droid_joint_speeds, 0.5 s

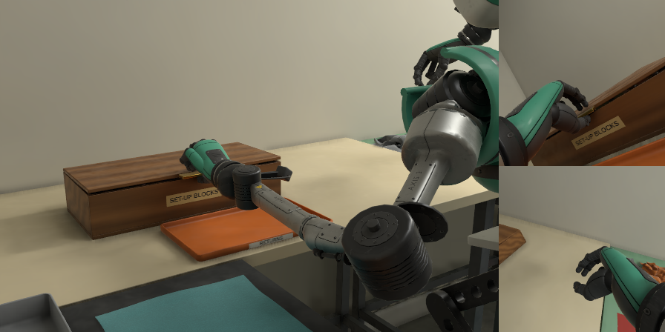R joints 117 80 -86 119 97 -61 52, 495 -210 242, 0 51 -86, 100 0 0, 18, tips 15 31 124, 24 63 125, 6 63 125, -10 41 66, -21 39 60. L joints 148 131 -144 120 -26 -4 84, 507 449 107, 82 1 -57, -57 -1 -82, 16, tips 15 -31 124, 24 -62 125, 6 -62 125, -10 -40 66, -22 -39 59. Torso joints 203. Base. Camera -514 946 434, 82 -50 -27, -52 -85 -1

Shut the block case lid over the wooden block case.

[0.00, 0.00, 0.00, 0.00, 0.00, 0.00, 0.00, 0.81, 0.000, 0.000, 0.000, 0.000, 0.000, 0.000, 0.000, 0.000, 0.000, 0.000, 0.000, 0.000, 0.000, 0.000, 0.000, 0.05, 0.05, -0.06, -0.03, -0.03, 0.04, -0.03, 0.86, 0.000, 0.000, 0.000, 0.000, 0.000, 0.000, 0.000, 0.000, 0.000, 0.000, 0.000, 0.000, 0.000, 0.000, 0.000, 0.000, 0.000, 0.000, 0.000]
